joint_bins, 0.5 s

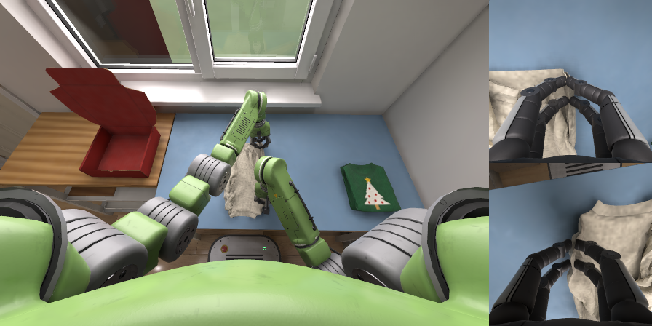R joints -29 -43 56 97 118 147 65, 307 -90 46, 0 -6 -100, 10 99 -6, 0, tips 19 -3 147, 18 11 147, -18 12 146, -18 -4 147. L joints -25 27 31 37 153 111 -100, 575 -81 42, 0 -18 -98, 0 -98 18, 0, tips 19 0 144, 18 -12 148, -18 -9 147, -18 6 147. Torso joints 677. Base. Head 0 62. Camera 97 -1 745, 47 0 -88, 0 -100 0

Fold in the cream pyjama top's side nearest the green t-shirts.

104 132 143 101 103 141 119 0 128 128 128 128 128 128 128 128 128 128 128 128 146 111 129 149 160 124 114 0 128 128 128 128 128 128 128 128 128 128 128 128 126 128 128 128 128 128
